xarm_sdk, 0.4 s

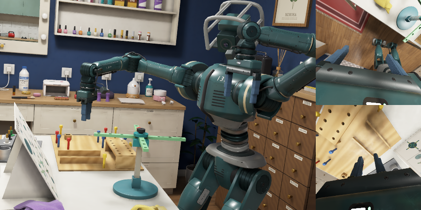R 521 -343 195, 0 1 -100, 74 67 1, 31. L 297 349 418, 0 0 -100, 0 -100 0, 110. Base. Camera 1265 1336 603, -54 -82 -17, -84 54 10
right.set_servo_cartesian([521.1, -343.0, 195.0, 179.5, -0.4, 132.2])
right.set_gripper_position(240)
left.set_servo_cartesian([297.2, 348.9, 417.8, 179.9, -0.1, 0.0])
left.set_gripper_position(850)
base.move(0.0, 0.0, 0.0)

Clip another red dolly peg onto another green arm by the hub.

right.set_servo_cartesian([541.4, -437.5, 150.9, 179.6, -0.3, 134.3])
left.set_servo_cartesian([297.3, 349.0, 417.7, 180.0, 0.0, 0.0])
